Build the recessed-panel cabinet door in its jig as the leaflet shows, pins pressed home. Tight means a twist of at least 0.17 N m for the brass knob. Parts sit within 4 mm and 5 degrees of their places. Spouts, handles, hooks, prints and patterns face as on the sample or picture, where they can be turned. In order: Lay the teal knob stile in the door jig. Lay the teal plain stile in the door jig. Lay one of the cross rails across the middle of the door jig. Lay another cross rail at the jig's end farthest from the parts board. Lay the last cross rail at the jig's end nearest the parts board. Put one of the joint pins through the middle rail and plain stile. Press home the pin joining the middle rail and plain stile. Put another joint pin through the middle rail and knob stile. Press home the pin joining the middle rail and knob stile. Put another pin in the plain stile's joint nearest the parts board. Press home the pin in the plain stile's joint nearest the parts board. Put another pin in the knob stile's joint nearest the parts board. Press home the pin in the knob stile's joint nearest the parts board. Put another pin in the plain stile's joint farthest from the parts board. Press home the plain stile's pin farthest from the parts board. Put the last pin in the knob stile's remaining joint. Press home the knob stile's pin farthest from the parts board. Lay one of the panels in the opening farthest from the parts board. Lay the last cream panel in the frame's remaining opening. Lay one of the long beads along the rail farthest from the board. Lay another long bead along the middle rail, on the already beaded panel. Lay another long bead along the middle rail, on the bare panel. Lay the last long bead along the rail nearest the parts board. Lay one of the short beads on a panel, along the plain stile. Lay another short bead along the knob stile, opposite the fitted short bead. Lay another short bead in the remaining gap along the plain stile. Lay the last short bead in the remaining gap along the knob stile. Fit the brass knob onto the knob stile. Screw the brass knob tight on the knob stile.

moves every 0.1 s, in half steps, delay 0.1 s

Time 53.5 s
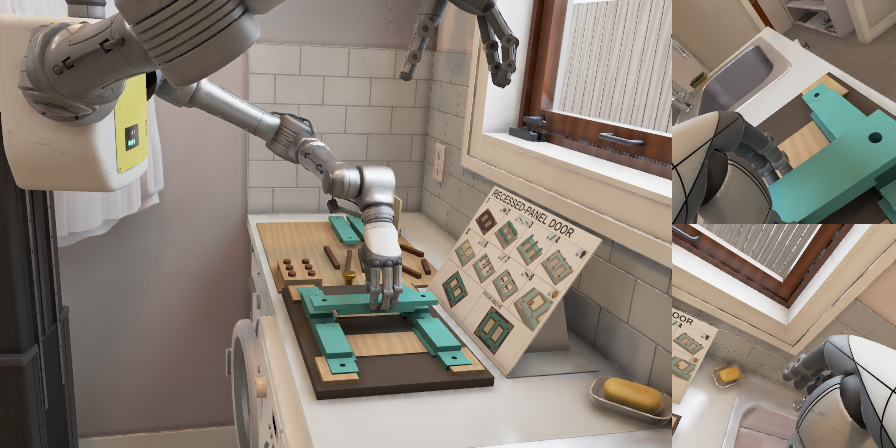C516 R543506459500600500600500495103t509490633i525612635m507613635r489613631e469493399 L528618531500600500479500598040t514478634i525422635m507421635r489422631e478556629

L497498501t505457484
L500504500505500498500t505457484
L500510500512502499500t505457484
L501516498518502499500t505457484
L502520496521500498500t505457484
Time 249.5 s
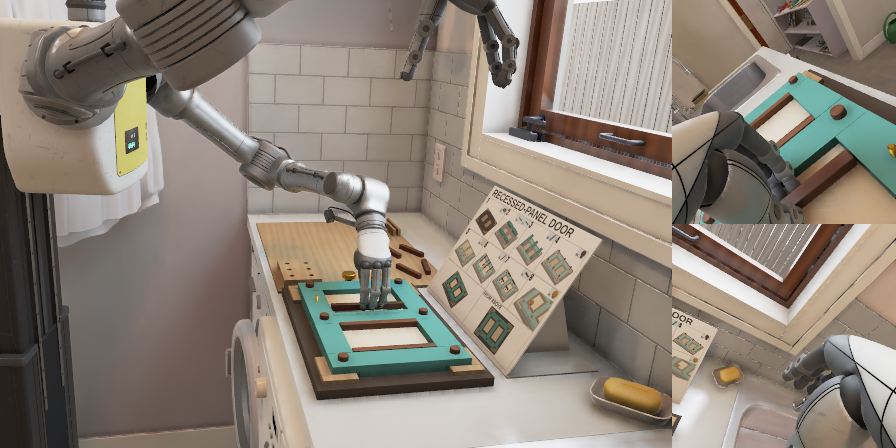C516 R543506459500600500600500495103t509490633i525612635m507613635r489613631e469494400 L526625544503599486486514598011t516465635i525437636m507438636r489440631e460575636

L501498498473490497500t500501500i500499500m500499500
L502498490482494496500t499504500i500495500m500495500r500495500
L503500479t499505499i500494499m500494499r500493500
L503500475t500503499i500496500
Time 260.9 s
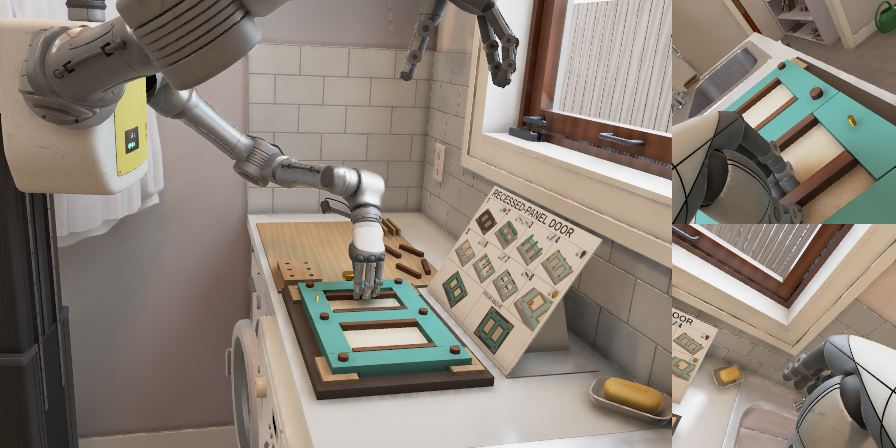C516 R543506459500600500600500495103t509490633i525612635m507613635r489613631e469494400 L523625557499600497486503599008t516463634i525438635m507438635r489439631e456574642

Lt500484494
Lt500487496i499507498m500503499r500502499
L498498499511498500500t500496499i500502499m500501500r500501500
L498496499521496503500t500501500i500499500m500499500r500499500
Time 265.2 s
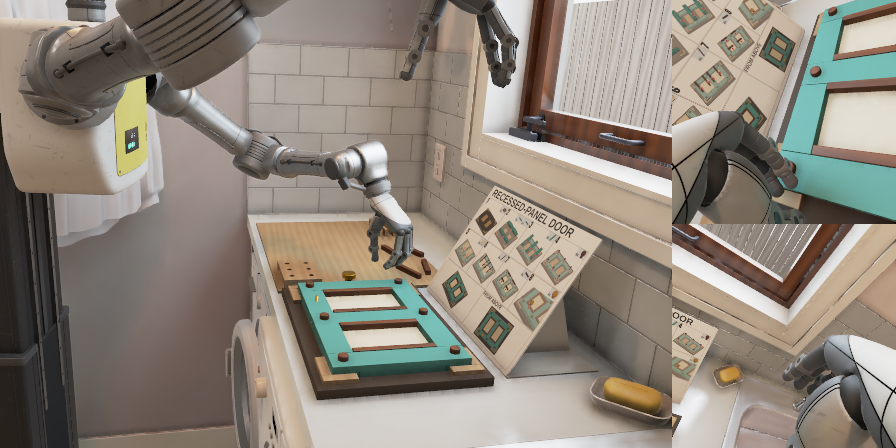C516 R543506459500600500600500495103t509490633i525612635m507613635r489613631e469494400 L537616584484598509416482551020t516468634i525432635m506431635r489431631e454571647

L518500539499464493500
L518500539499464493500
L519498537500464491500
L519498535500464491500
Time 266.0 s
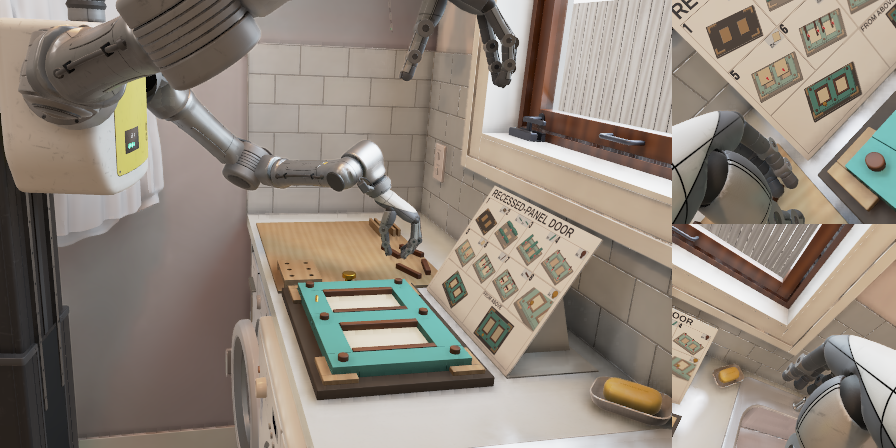C516 R543506459500600500600500495103t509490633i525612635m507613635r489613631e469494400 L546615600494600499400494499020t516468634i525432635m506431635r489431631e448578645

L519500537503464493500
L518498534503464493500
L518500534503464493500
L518504534503464493500
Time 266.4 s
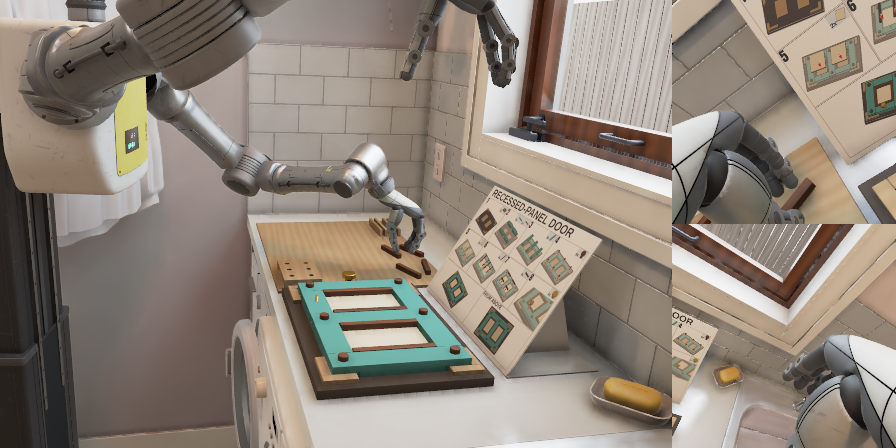C516 R543506459500600500600500495103t509490633i525612635m507613635r489613631e469494400 L551615607499600499404499471020t516468634i525432635m506431635r489431631e449581641

L517516532503466493500
L515530526505472494500
L508534517503484497500
L502530505501494498500
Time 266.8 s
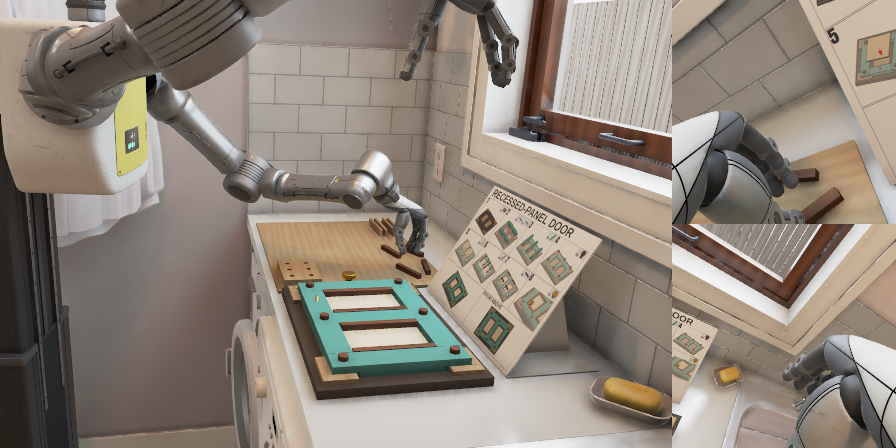C516 R543506459500600500600500495103t509490633i525612635m507613635r489613631e469494400 L556619614504600502415504448020t516468634i525432635m506431635r489431631e451584636

L497518501
hold
hold
hold
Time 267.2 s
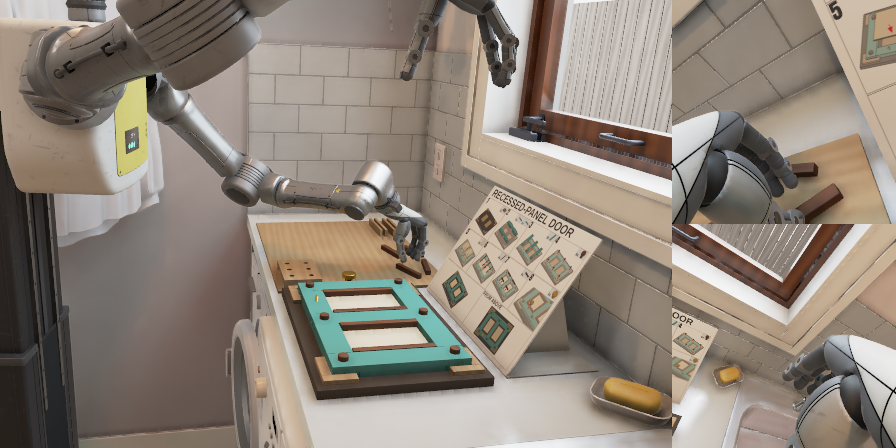C516 R543506459500600500600500495103t509490633i525612635m507613635r489613631e469494400 L556624615504600502416505446020t516468634i525432635m506431635r489431631e450585634

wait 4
L498498499
hold
hold
hold
L497508501
L497518501
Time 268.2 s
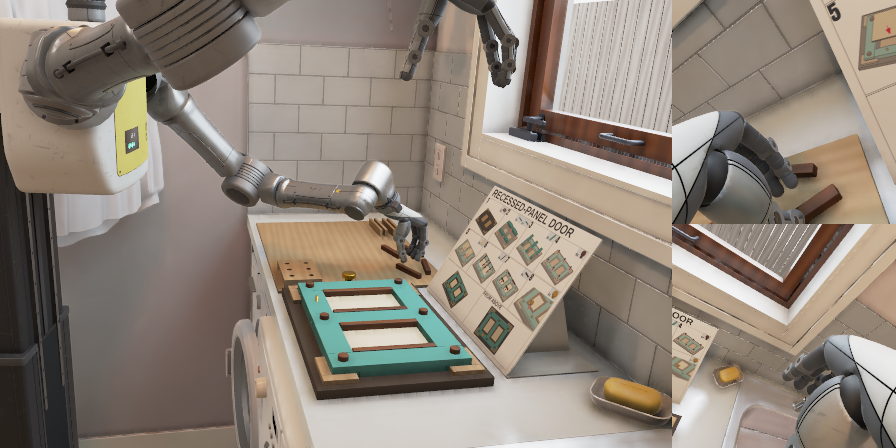C516 R543506459500600500600500495103t509490633i525612635m507613635r489613631e469494400 L556624615504600503416505446020t516468634i525432635m506431635r489431631e450585634

L497526501
L497528501
L498524499
L497518501
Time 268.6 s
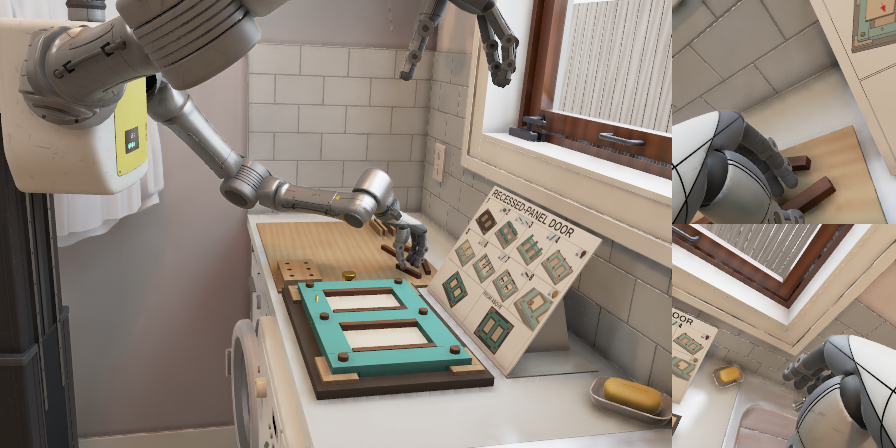C516 R543506459500600500600500495103t509490633i525612635m507613635r489613631e469494400 L556629615504600502416505446020t516468634i525432635m506431635r489431631e449586633

L497508501
hold
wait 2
Lt500497500i500504500m500503500r500504500
Lt501496500i500505500m500504500r500505500
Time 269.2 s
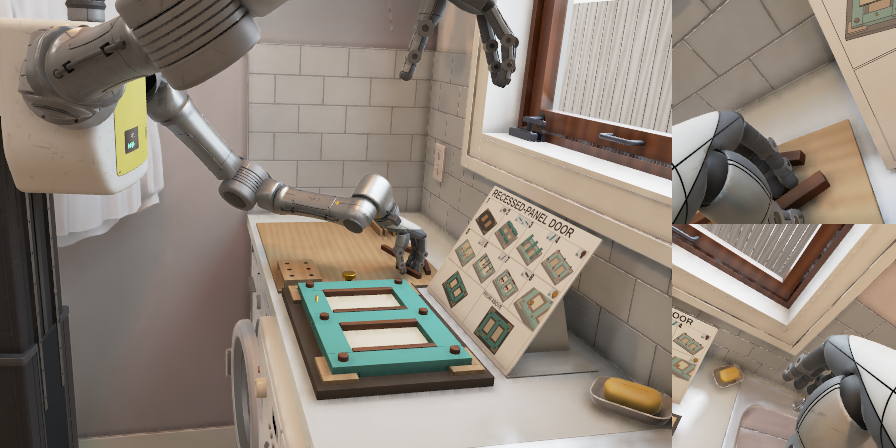C516 R543506459500600500600500495103t509490633i525612635m507613635r489613631e469494400 L556631615504600502416505446019t516467634i525432635m506431635r489431631e449587632

Li500505500m500504500r500505500
Lt501496500i500505500m500504500r500505500
Lt501496500i500506500m500504500r500505500
Lt500501500i500501500m500504500r500505500
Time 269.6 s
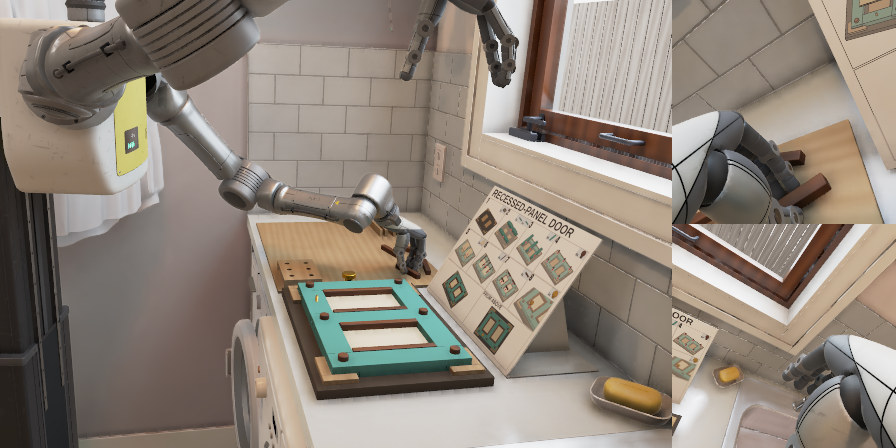C516 R543506459500600500600500495103t509490633i525612635m507613635r489613631e469494400 L556631615504600502416505446012t516465634i525437636m506435635r489436631e449587632

Lm500505500r500500499
Lt500497499i500504499m500499500r500502499
Lt501490497i499507498m500500499
Lt502483495i499510497m500502498
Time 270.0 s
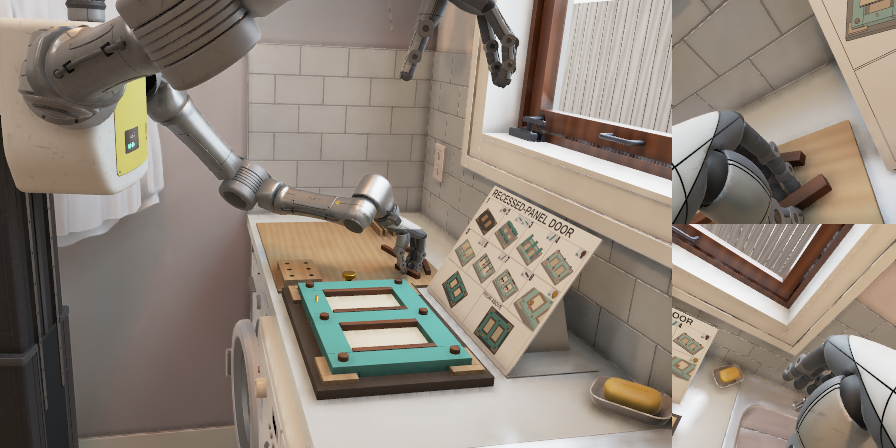C516 R543506459500600500600500495103t509490633i525612635m507613635r489613631e469494400 L556631615504600502416505446011t516466634i525438636m506439636r489438631e449587632

Lt502479494i498511496m500504498r500502499
Lt502481494r500503499
Lt502481495
Lt502482494
Lt502482494i498512496
Lt502482494
Lt502482494
L499490502t502482494
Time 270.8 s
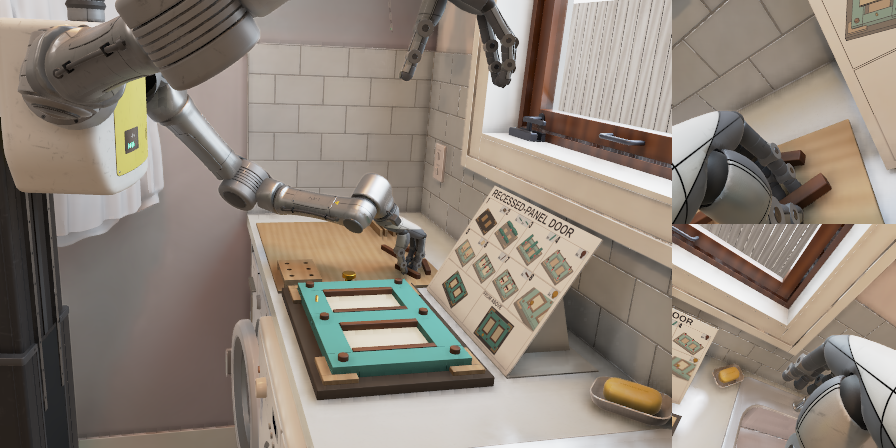C516 R543506459500600500600500495103t509490633i525612635m507613635r489613631e469494400 L556631615504600502416505446008t516464634i526439636m507438635r489439631e449587632

L497472501t502482494i497512495
L496450485t502482494
L491434461t502482494e523488493
L489434436502504501500t502482494e526488485
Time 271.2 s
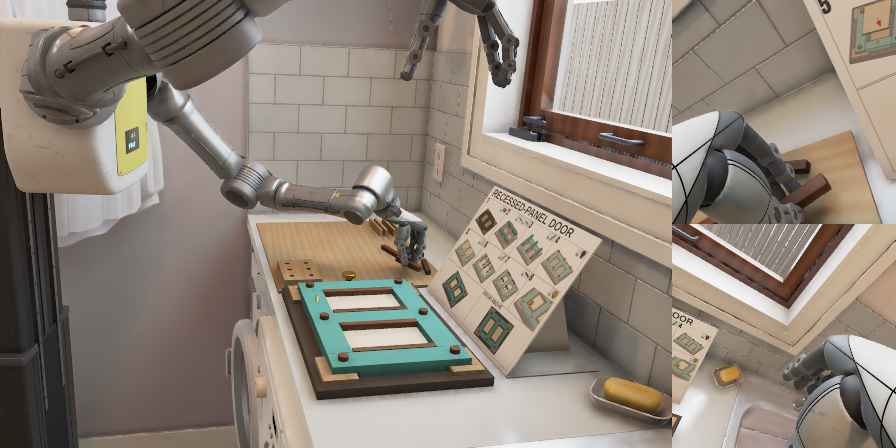C516 R543506459500600500600500495103t509490633i525612635m507613635r489613631e469494400 L556624612505600502416505446008t516464634i525439636m507438635r489439631e450586632

L487446417502512501500t502482494
L483466407500520500500t502482494
L483482400500526500500t502482494
L483494400499530502500t502482494e515502472
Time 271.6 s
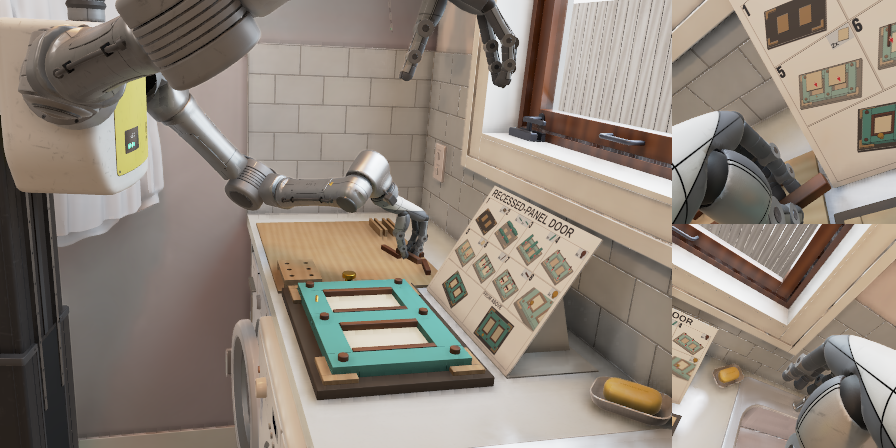C516 R543506459500600500600500495103t509490633i525612635m507613635r489613631e469494400 L553615594505600503411506456008t516464634i525439636m507438635r489439631e453586628

L483498400499532502500t502482494e516502474
L482500400498532499500t502482494e515502472
L482500400498532499500t502482494e517502468
L482498400497532501500t502482494e517500466
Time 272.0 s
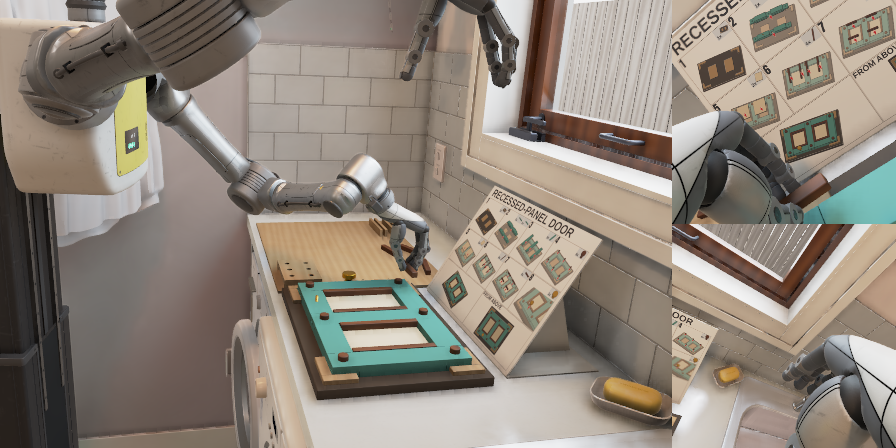C516 R543506459500600500600500495103t509490633i525612635m507613635r489613631e469494400 L550615571505600502403506478008t516464634i525439636m507438635r489439631e456587622

L482498400497532501500t502482494r500504499e520498465
L483498400498532499500t502482494
L483498402500530500500t502482494
L483498402500530500500t502482494
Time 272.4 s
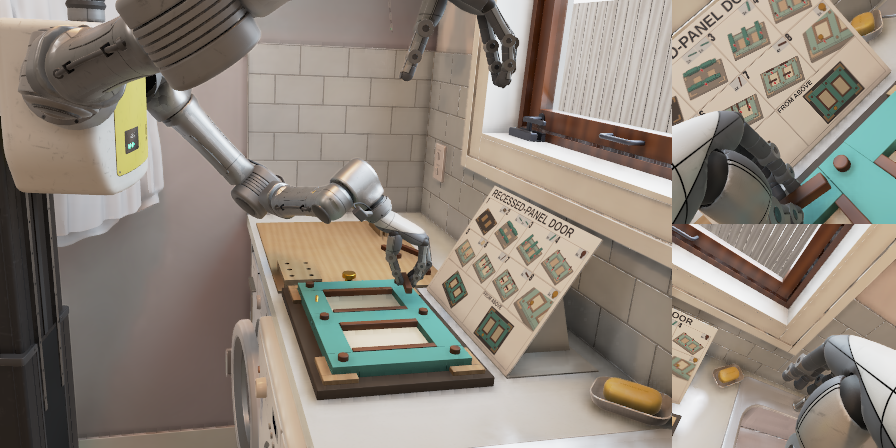C516 R543506459500600500600500495103t509490633i525612635m507613635r489613631e469494400 L546615549505600500400505502008t516464634i525439636m507438635r489439632e460587615

L482498400498532499500t502482494
L482498400497532501500t502482494r500504498e525488459
L483498402497530501500t501482494e528484458
L484500414498528499500t501482494
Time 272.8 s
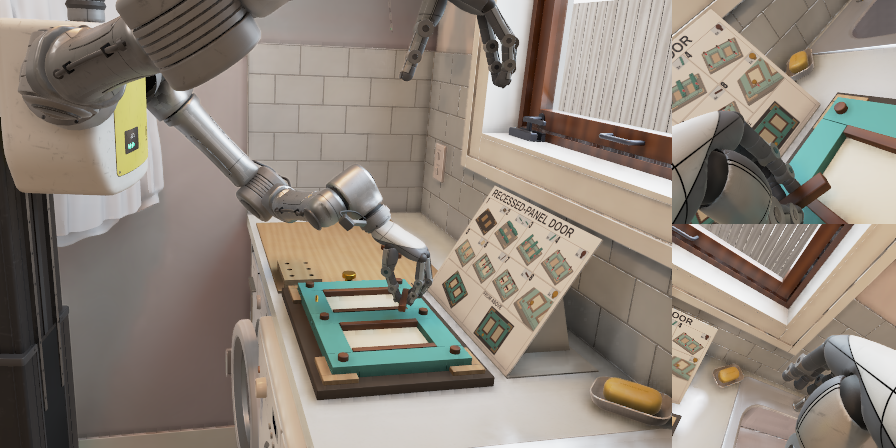C516 R543506459500600500600500495103t509490633i525612635m507613635r489613631e469494400 L543615526505600499403505526008t516464634i525439636m507439635r489440631e465585605

L487506426498524499500t501482494r500503499
L489514451498516499500t501482494
L494520480498508499500t501482494
L497518497t501482494
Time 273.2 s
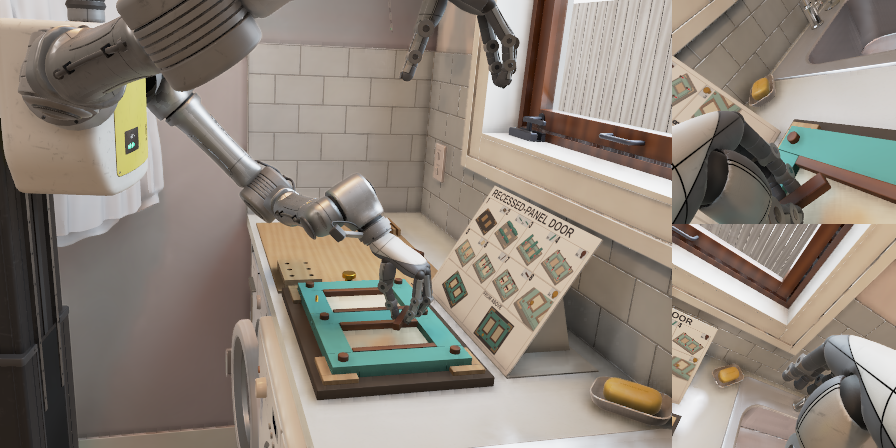C516 R543506459500600500600500495103t509490633i525612635m507613635r489613631e469494400 L541617512505600498408505540008t516464634i525439636m507439635r489440631e468584597

Lt501482494
Lt501482494
Lt501482494
Lt501482494
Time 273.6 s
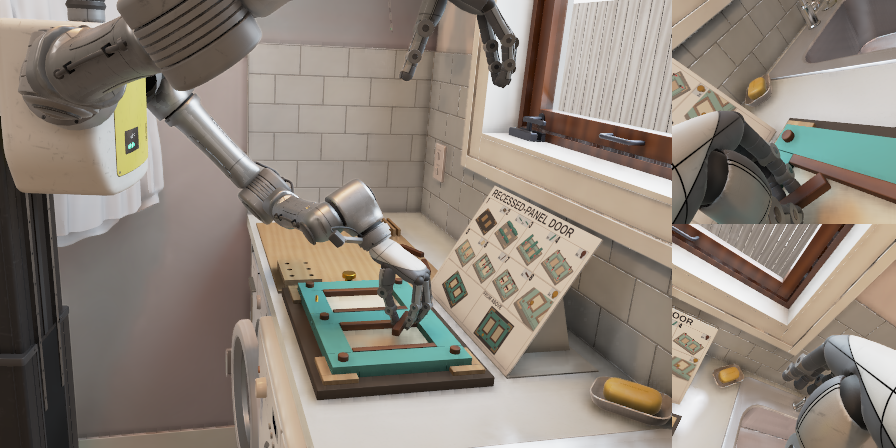C516 R543506459500600500600500495103t509490633i525612635m507613635r489613631e469494400 L541619511505600498409505540008t516464634i525439636m507439635r489440631e467585596

L499504502499502502500t501482494
L501516503497506503500t501482494
L503522503495502502500t501482494m500503499
L501522503497494503500t501482494
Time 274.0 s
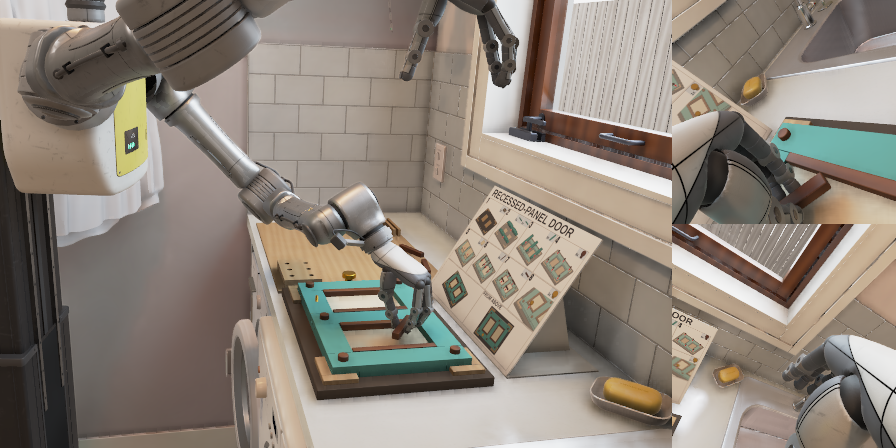C516 R543506459500600500600500495103t509490633i525612635m507613635r489613631e469494400 L541622511503600496410505542008t516464634i525439636m507439635r489440631e467585597

L501516503499486502500t501482494
L503508503500476500500t501482494
L505502504501468498500t501482494
L503498503501466498500t501482494
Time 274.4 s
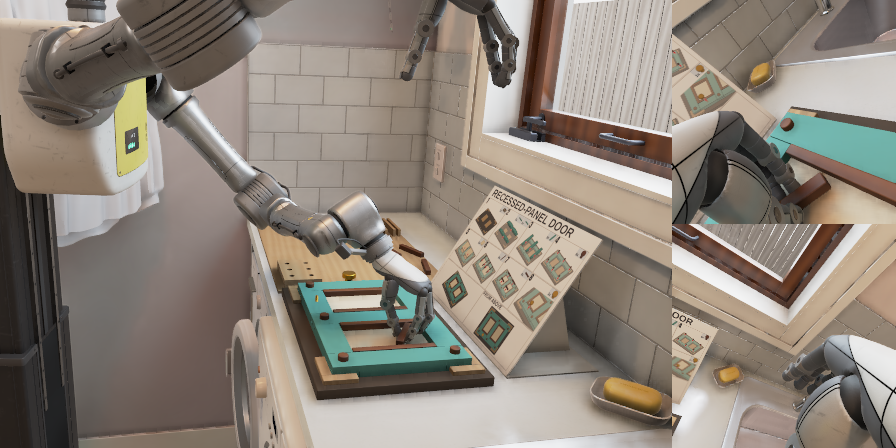C516 R543506459500600500600500495103t509490633i525612635m507613635r489613631e469494400 L542625512503600496404504529008t516464634i525439636m507439635r489440631e465587594

L505498504500468500500t501482494r500504498
L505500504500468500500t501482494e500498465
L505500504501466498500t501482494
L506498505501468498500t501482494r500503499
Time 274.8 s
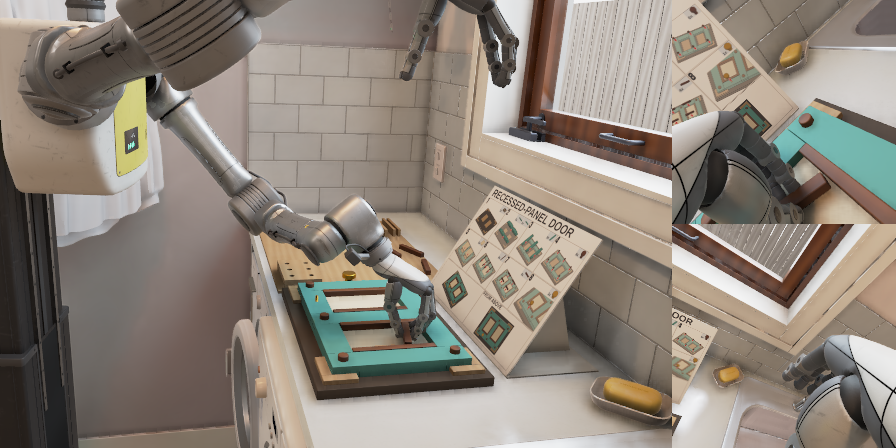C516 R543506459500600500600500495103t509490633i525612635m507613635r489613631e469494400 L544625512504600496400504504008t516464634i525439636m507439635r489440631e463588586

L505500502500472500500t501483494
L504500502500478500500t501483494
L499498502501486498500t501482494
Lt501482494
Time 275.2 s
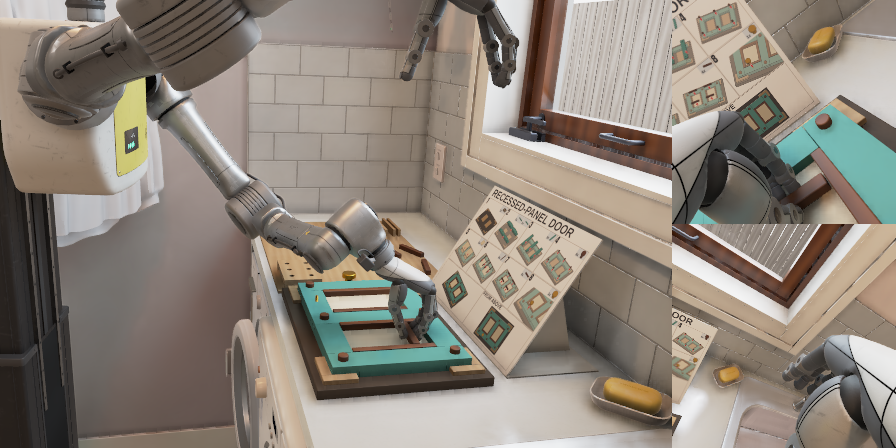C516 R543506459500600500600500495103t509490633i525612635m507613635r489613631e469494400 L546625512505600497401504485008t516464634i525439636m507439635r489440631e462588580

Lt501482494
L498498504500500500500t501482494
Lt501482494
Lt501482494
L497498501501500498500t500487496i499509496m500502499r500502499
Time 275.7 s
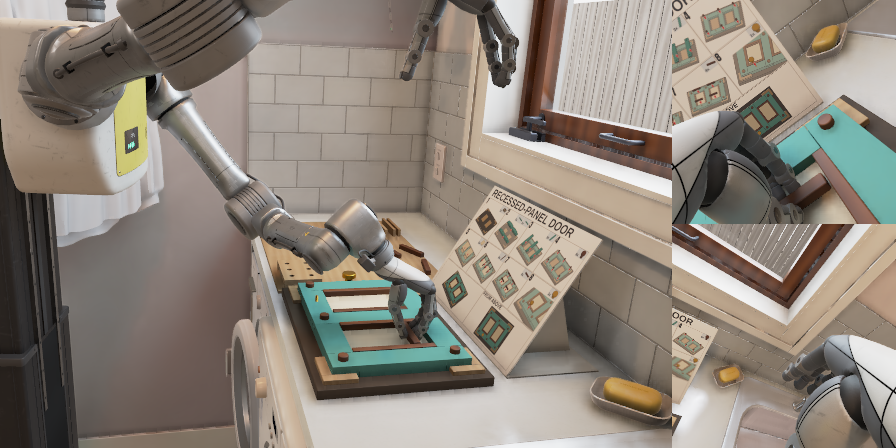C516 R543506459500600500600500495103t509490633i525612635m507613635r489613631e469494400 L545625513505600497401504484008t516464634i525439636m507439635r489440631e462588579

L497498503503498488500t500495499i500503499m500501500r500501500
L494496504505496478500t500501500i500499500m500499500r500499500
L492494503508494473500
L493494501509494469500i499499500m500499500r500499500
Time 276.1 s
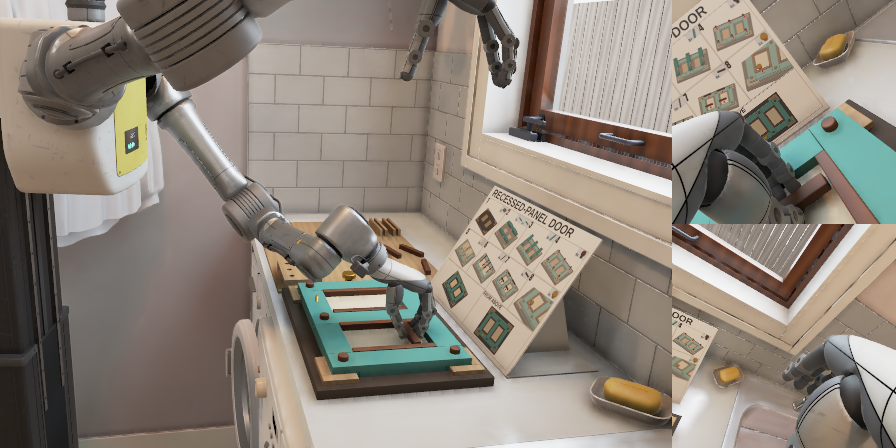C516 R543506459500600500600500495103t509490633i525612635m507613635r489613631e469494400 L545625513516599501403516482011t516466635i525438636m507438635r489439631e461590579

L497496501508496473500t500501500m500499500r500499500
L505498504506496481500t500503500i500497500m500497500r500497500e504496500
L515498507503498488500t499505499i500493499m500495500r500493500
L523498508t499503499m500495500
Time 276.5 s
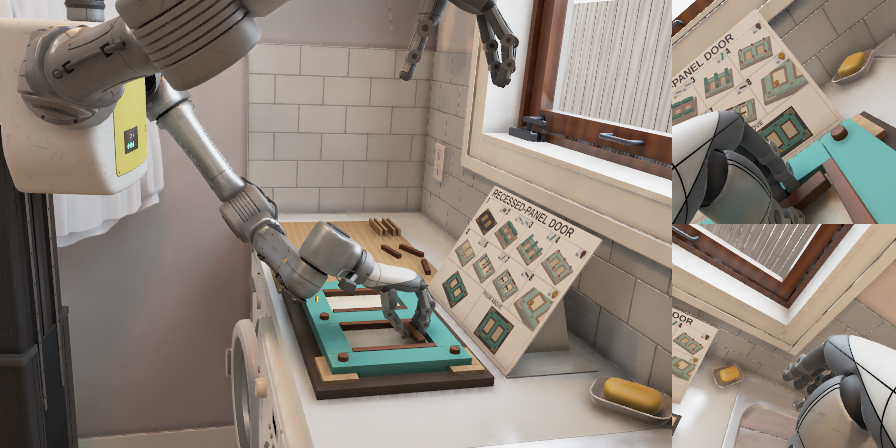C516 R543506459500600500600500495103t509490633i525612635m507613635r489613631e469494400 L547624513533594507408533480015t516467635i524436636m507436635r489437631e459591580

L523498508i500496500
L519498506r500498500
L509498504
Lt500500501i500501500
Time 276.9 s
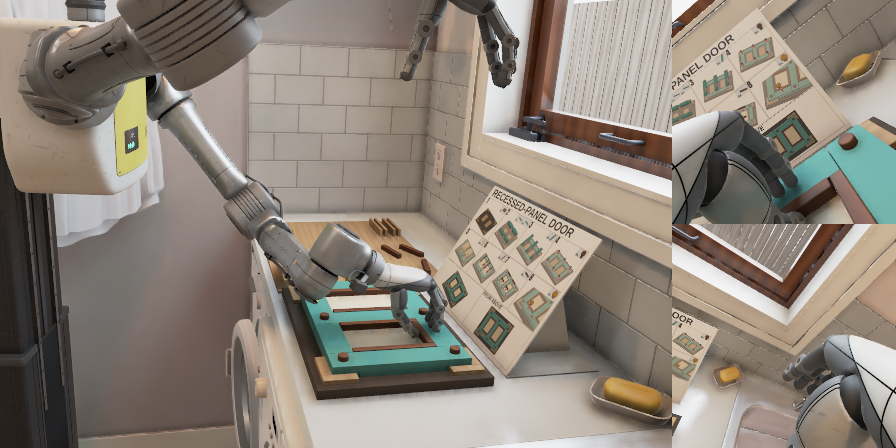C516 R543506459500600500600500495103t509490633i525612635m507613635r489613631e469494400 L552624514533594507408534480022t515470634i524431636m507432635r489431631e461589579

hold
Lt500499501
Lt500499500
hold
L493498501
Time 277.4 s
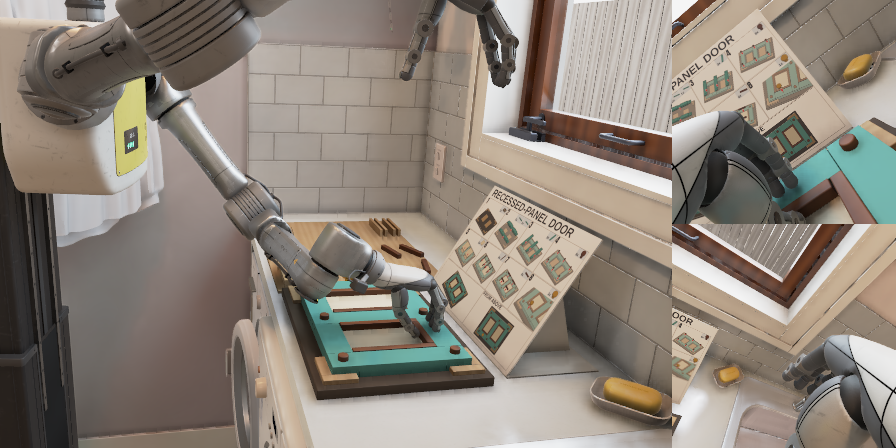C516 R543506459500600500600500495103t509490633i525612635m507613635r489613631e469494400 L552624514533594507408534480021t515469635i524431636m507432635r489431631e461589579

L487496501
L483482499
L485458500t500499500
L492454518499498502500
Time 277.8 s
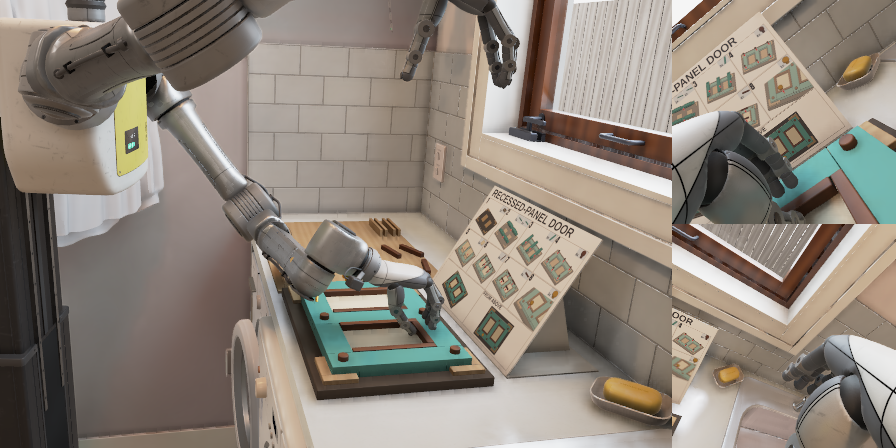C516 R543506459500600500600500495103t509490633i525612635m507613635r489613631e469494400 L549622514533594507408534480021t515469634i524431636m507432635r489431631e460590580

L497466551500496504500t500499500e509498535
L498484582499494506500t500499500e501502555
L500492603499492508500e494506567
L500496612498492510500e489506569
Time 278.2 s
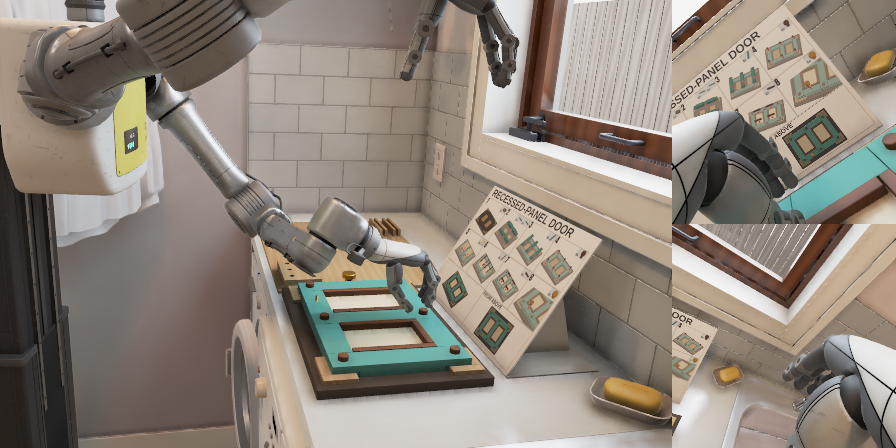C516 R543506459500600500600500495103t509490633i525612635m507613635r489613631e469494400 L549616527530595507408531477020t516468634i524431636m507432635r489431631e461590587

L497498613498492510500e486506570
L498498611498492510500e487502569
L499498609498492510500e486498566
L500498612498492510500e484496565
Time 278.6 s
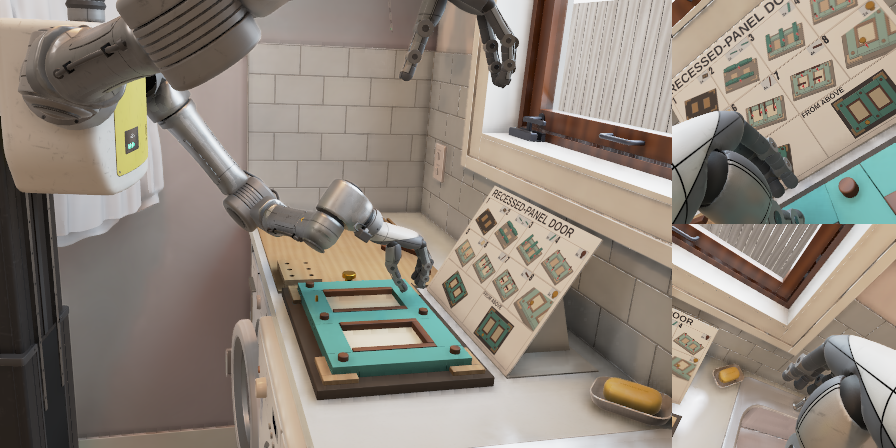C516 R543506459500600500600500495103t509490633i525612635m507613635r489613631e469494400 L549615551522597507407523471019t516467634i524431636m507432635r489431631e457592604

L500498612498492510500e484494565
L498498611497492507500e485490563
L499498614497492507500e483488562
L499498614498492510500e485484559
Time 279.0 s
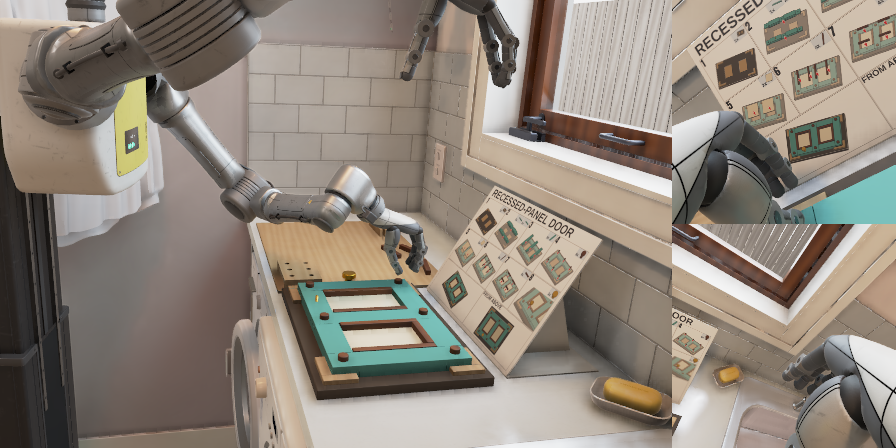C516 R543506459500600500600500495103t509490633i525612635m507613635r489613631e469494400 L549616575515599505408516465019t516467634i524431636m507432635r489431631e453591619

L498498611498492510500e485482557
L498496611497492507500e484480556
L498498611497492507500e482480555
L498498611498494505500e481478553
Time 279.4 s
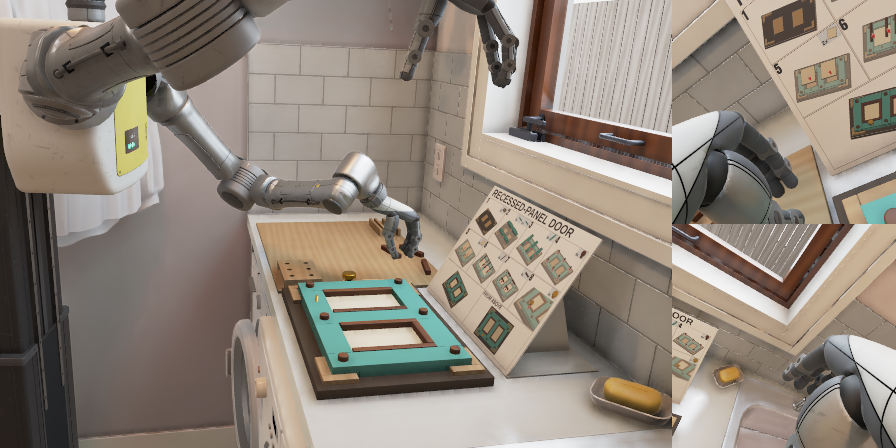C516 R543506459500600500600500495103t509490633i525612635m507613635r489613631e469494400 L549615600508600503409509459019t516467634i524431636m507432635r489431631e448587632

L498498611498496504500e479476552
L498498611e478476549
L496498612499498502500e478474549
L496498610e479472546
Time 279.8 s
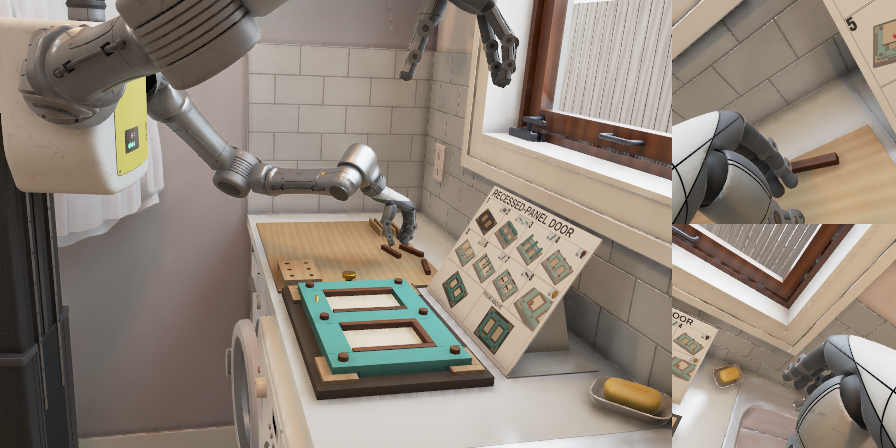C516 R543506459500600500600500495103t509490633i525612635m507613635r489613631e469494400 L549616624505600502410505457019t516467634i524431636m507432635r489431631e442582645

L496498610e480472544
L497506599
L499524581
L498534554
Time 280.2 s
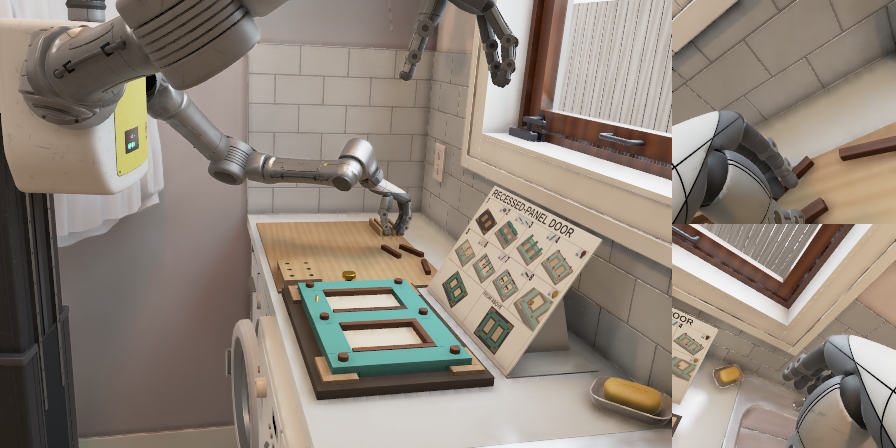C516 R543506459500600500600500495103t509490633i525612635m507613635r489613631e469494400 L549617647504600502410504457019t516467634i524431636m507432635r489431631e437577654

L496534523
L497524503
hold
hold
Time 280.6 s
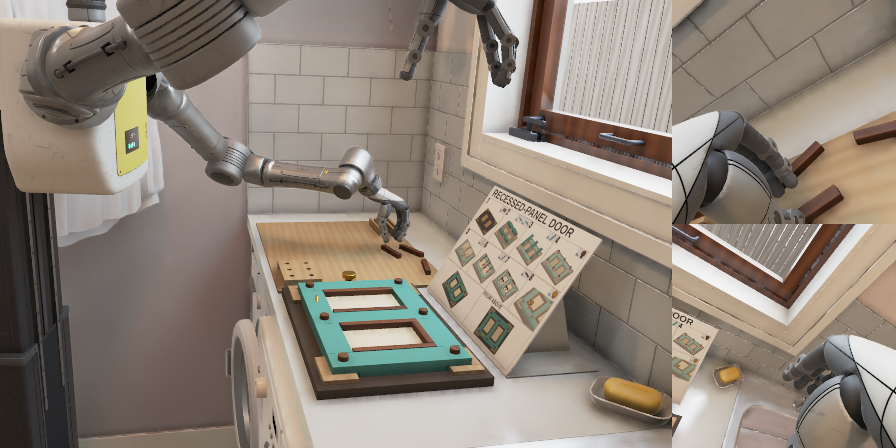C516 R543506459500600500600500495103t509490633i525612635m507613635r489613631e469494400 L548624652504600502410505457019t516467634i524431636m507432635r489431631e435578655

hold
hold
L498510499
L498522499
L498528499
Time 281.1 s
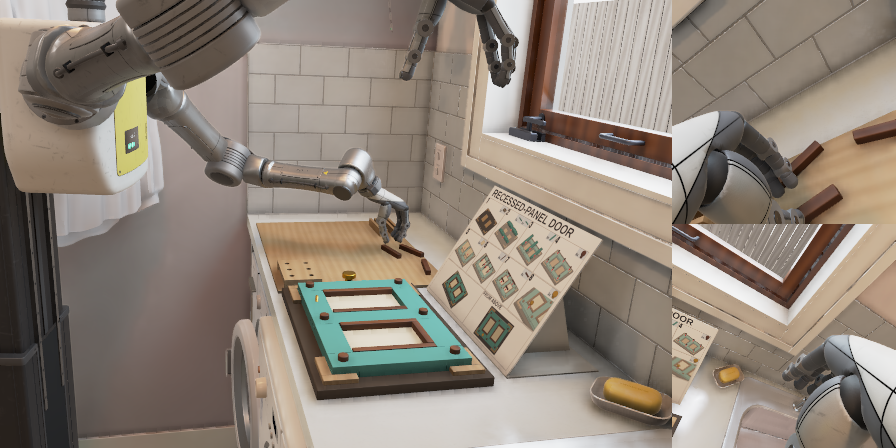C516 R543506459500600500600500495103t509490633i525612635m507613635r489613631e469494400 L548624652505600502410505457019t516467634i524431636m507432635r489431631e435578654

L498528499
L498524499
L496516498503500499500
L496508500
